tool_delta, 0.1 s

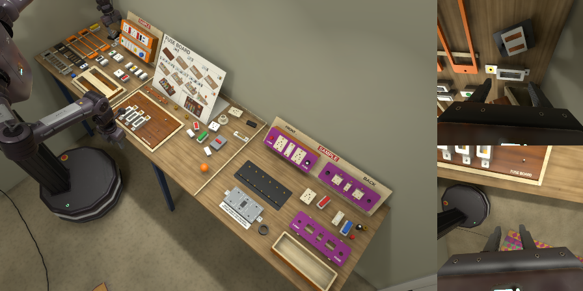R -447 1137 725, 0 100 0, 89 0 -45, 37. L -616 1203 1582, 19 97 -17, 68 0 73, 77. Base. Camera 1270, 0 85 53, 100 0 0

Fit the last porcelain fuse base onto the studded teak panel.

R500500500 L502500505500500500500 B500500500
